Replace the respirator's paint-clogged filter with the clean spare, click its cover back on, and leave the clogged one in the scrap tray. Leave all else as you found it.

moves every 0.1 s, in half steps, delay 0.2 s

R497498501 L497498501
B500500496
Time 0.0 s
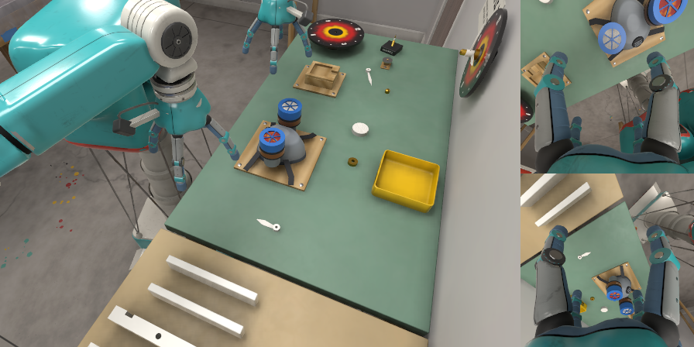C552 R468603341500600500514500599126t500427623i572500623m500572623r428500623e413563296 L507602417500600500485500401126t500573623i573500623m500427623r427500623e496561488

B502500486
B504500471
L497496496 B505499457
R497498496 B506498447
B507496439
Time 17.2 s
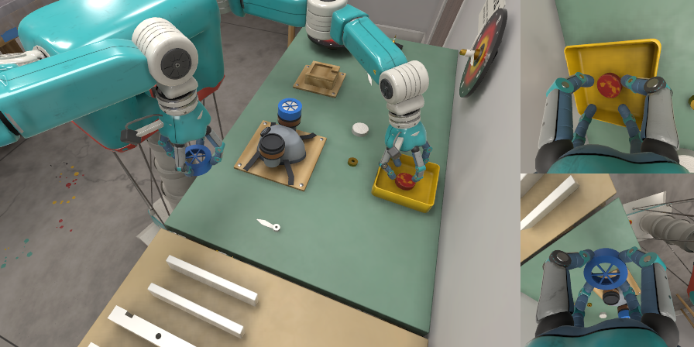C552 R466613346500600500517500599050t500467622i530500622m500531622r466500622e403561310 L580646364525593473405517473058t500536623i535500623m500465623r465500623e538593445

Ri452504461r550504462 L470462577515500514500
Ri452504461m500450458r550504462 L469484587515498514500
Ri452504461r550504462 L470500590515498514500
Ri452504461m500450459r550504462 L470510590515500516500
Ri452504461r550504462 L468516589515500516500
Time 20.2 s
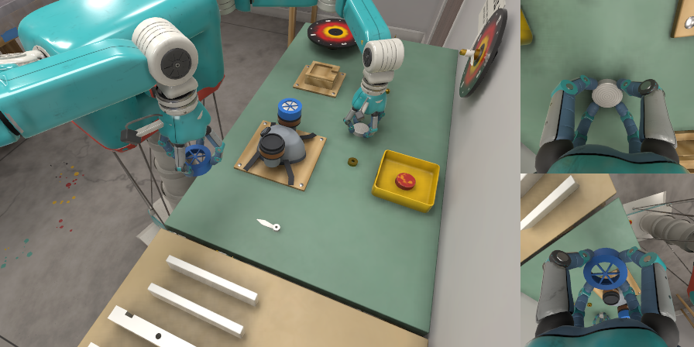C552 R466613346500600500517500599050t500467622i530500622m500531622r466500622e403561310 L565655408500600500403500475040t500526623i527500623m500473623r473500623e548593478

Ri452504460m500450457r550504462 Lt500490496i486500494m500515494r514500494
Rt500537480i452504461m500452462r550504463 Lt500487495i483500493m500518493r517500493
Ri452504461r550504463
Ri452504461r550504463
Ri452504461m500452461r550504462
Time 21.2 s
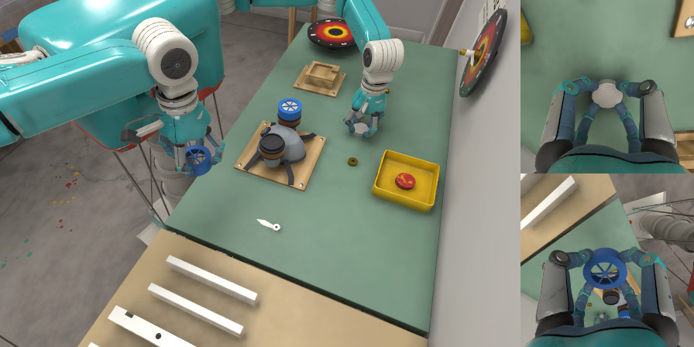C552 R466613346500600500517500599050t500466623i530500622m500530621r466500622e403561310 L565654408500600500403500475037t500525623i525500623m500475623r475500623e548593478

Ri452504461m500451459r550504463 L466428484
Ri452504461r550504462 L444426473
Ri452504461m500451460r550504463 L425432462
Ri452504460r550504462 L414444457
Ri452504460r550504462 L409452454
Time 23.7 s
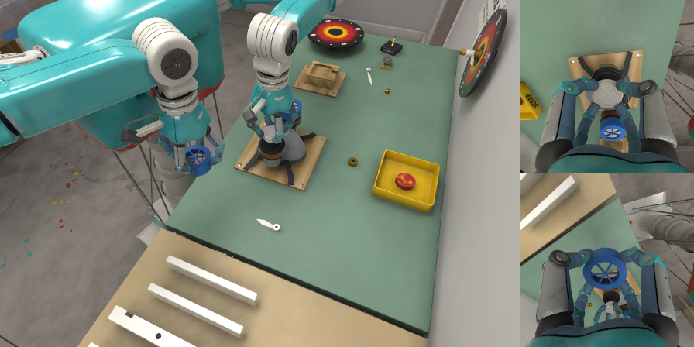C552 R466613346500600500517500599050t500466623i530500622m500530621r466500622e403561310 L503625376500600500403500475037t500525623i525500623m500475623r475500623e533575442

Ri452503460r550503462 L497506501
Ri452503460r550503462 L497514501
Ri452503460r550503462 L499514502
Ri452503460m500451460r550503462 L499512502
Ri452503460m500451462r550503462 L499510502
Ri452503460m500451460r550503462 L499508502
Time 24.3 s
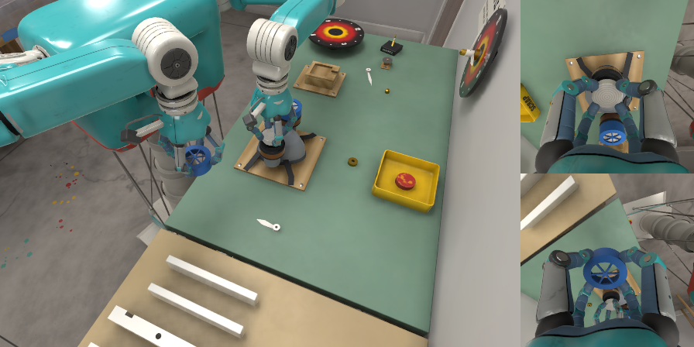C552 R466613346500600500517500599050t500467623i530500622m500530622r466500622e403561310 L502628376499600500403499475037t500525623i525500623m500475623r475500623e534576442

Ri452503460m500451461r550503462 L499504502
Ri452503460r550503462
Ri452503460r550503462
Ri452503460r550503462
Ri452503460m500451462r550503462 Lt500491497i488500496m500513496r512500496
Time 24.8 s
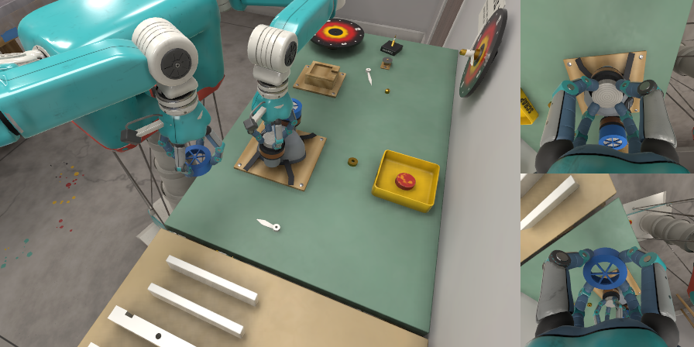C552 R466613346500600500517500599050t500466623i530500622m500530622r466500622e403561310 L503630377500600500403500475037t500525623i525500623m500475623r475500623e534578442

Rt500538478i452503460r550503462 L497498501t500497499i496500499m500505499r504500499
Ri452503460r550503462 Lt500501500i501500500m500499500r499500500
Ri452503460m500451460r550503462 L497496501t500502500i502500500m500498500r498500500
Ri452503460m500451462r550503462 L499490502t500503500i503500500m500497500r497500500
Ri452503460r550503462 L499480502t500504500i504500500m500496500r496500500
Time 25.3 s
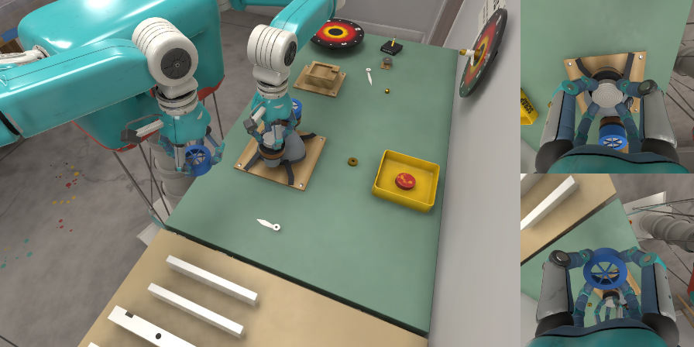C552 R466613346500600500517500599050t500467623i530500622m500530622r466500622e403561310 L503630377500600500403500475039t500526623i526500623m500474623r474500623e534578442

Ri452503460r550503462 L501470503t500512500i512500500m500489500r488500500
Ri452503460m500451461r550503462 L513460506t500519500i519500500m500481500r481500500
R501498503i452503460r550503462 L530452512t500524500i525500500m500475500r475500500
R512498512i452503460r550503462 L556454522t500519500i520500500
R525500525i452503460m500451462r550503462 L577462530m500488499
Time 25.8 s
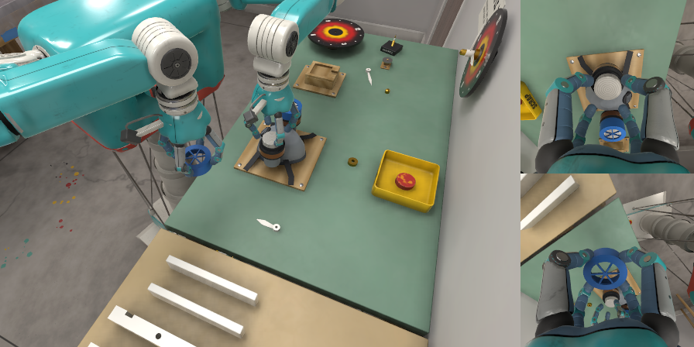C552 R466613346500600500517500599050t500467622i530500622m500530622r466500622e403561310 L504625377500600500403500475062t500538624i537500623m500463624r463500623e534575443

R543502540i452503460r550503462 L588474533
R555502548i452503460m500451461r550503462 L588480533
R564504557i452503460r550503462 L588482533501500498500
R570504562i452503460r550503462 L588482533r499500500
R573506566i452503460m500452463r550503462 L578484531
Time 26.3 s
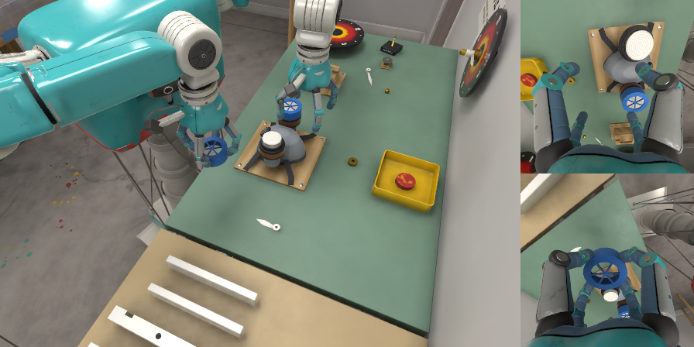C552 R475614353499600500517500599050t500467623i530500622m500530622r466500622e414561315 L524616384499600500403499475100t500557624i556500623m500444623r444500623e539572454

R573508566i452503460r550503462 L565486527
R572516563i452503460m500451462r550503462 L547490518
R567524559i452503460r550503462 L532492513
R549536546i452503460r550503462 L514494507
R530544530i452503460m501451463r550503462
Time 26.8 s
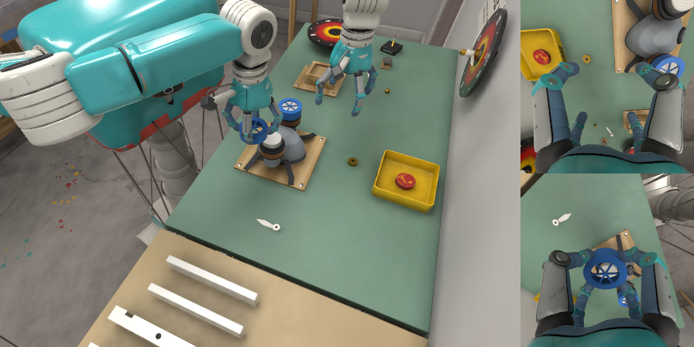C552 R495617369499600500517500599050t500467622i530500622m500531622r466500622e435563330 L543613391500600500403500475100t500557624i556500623m500444623r444500623e542573462

R512538512i452503460m500451461r550503462
R503526504i452503460r550503462
R499514502i452503460r550503462
Ri452503460r550503462
R497498501i452503460r550503462
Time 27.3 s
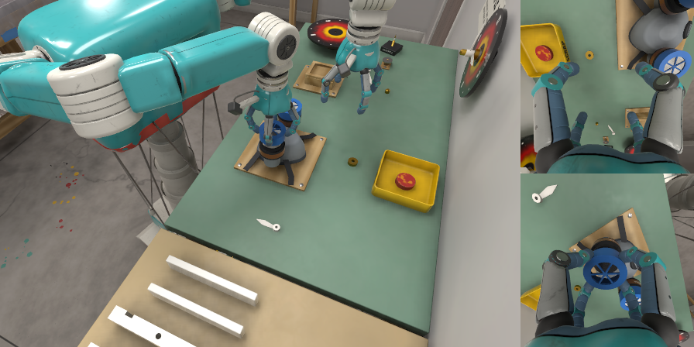C552 R503627376500600500517500599050t500467622i530500622m500531622r466500622e443569337 L545613391500600500403500475100t500557624i556500623m500444623r444500623e542573463

Ri452503460r550503462
R497498501i452503460r550503462
Ri452503460r550503462
Ri452503460m501451462r550503462
Ri452503460m501451461r550503462
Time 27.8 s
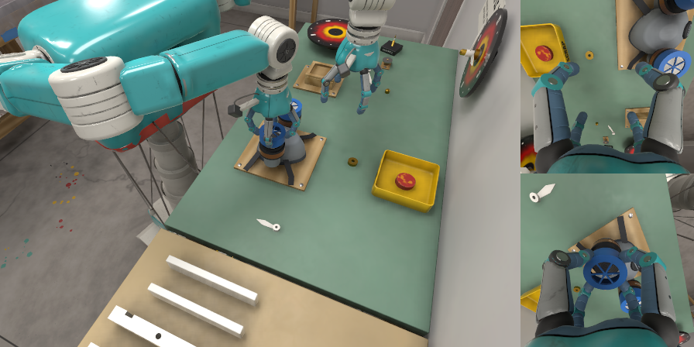C552 R503628376500600500517500599050t500467622i530500622m500531622r466500622e443569336 L545613391500600500403500475100t500557624i556500623m500444623r444500623e542572463

R499498502t500538478i452503460m501451462r550503462
R503502504492500507500i452503460r550503462
R505506504484500515500i452503460r550503462
R504508506488500512500i452503460r550503462
R499508502i452503460r550503462
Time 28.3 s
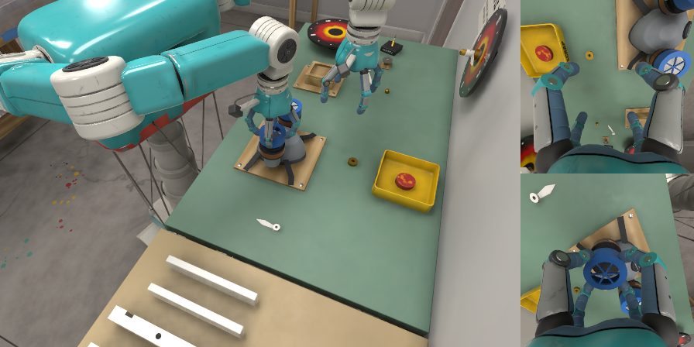C552 R503628376498600498517503599050t500467622i530500622m500531622r466500622e444569338 L545613391500600500403500475100t500557624i556500623m500444623r444500623e542573463

R491506496i452503460r550503462
R487502494i452503460r550503462
R490502497503500493500i452503460r550503462
R493504497509500486500i452503460m501451463r550503462
R495508497508500488500i452503460r550503462
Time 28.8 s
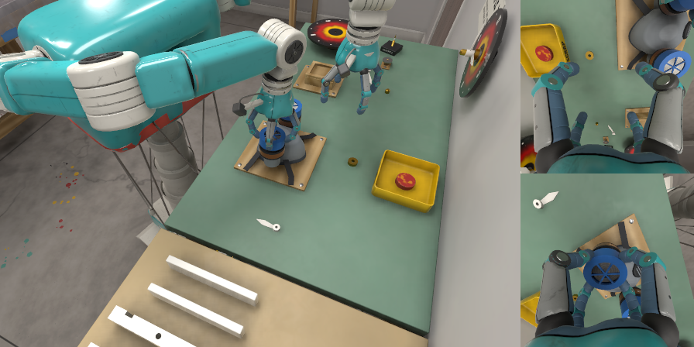C552 R503630376493599493516508598050t500467622i529500622m500531622r466500622e446570341 L545613391500600500403500475100t500557624i556500623m500444623r444500623e542573463

R498512499i452503460r550503462
R499516502i452503461r550503462
R499520502i452503460r550503462
R500518500i452503460m501450461r549503462
Ri452503461r549503463
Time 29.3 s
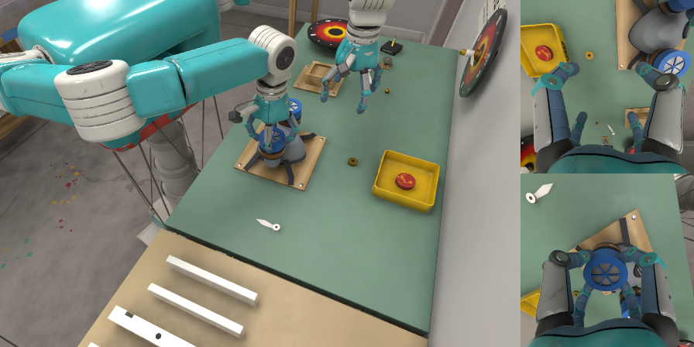C552 R503632376500600497517503599050t500467622i530500622m500531622r466500622e443571337 L545613391500600500403500475100t500557624i556500623m500444623r444500623e542572463

Ri452503460m501451463r549503462
Ri452503461m501451463r549503463
Ri452503460m501451463r549503463
R499514502i452503461m501451463r549503463
R499518502i452503461m501451463r549503463
R497518501i452503461m501451463r549503463
Rt500539476i452500462m500451462r550500464
